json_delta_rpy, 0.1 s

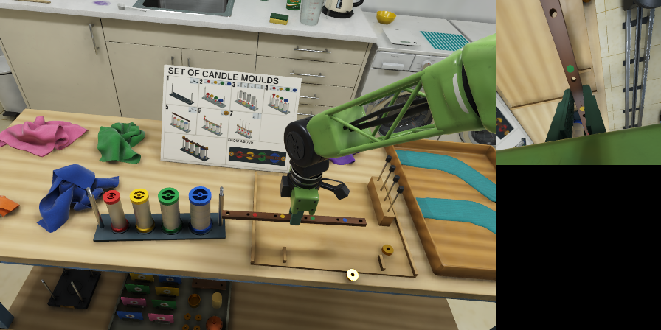R 819 -4 137, -1 0 -100, -86 52 0, 17. Base. Camera 475 374 760, 60 -41 -68, -50 -86 8

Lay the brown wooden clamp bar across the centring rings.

{"arm": {"position": {"x": 14.4, "y": 17.1, "z": 4.6}, "rotation": {"roll": 0.0, "pitch": -0.2, "yaw": 0.4}, "grip": 0.08}}
